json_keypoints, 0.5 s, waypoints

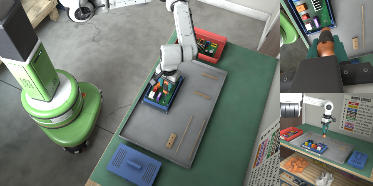R 731 -119 200, 1 4 -100, 94 -34 0, 31. Base. Camera 770 -750 1187, -13 49 -86, 97 24 -1
{"arm": {"points": [729.6, -124.2, 320.2, 707.3, -110.2, 200.4, 755.4, -127.8, 200.3]}, "base": [0.0, 0.0, 0.000]}

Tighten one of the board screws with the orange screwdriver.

{"arm": {"points": [723.4, -120.7, 315.9, 722.4, -109.2, 196.0, 733.7, -125.7, 196.0]}, "base": [-0.1, 0.0, 0.000]}
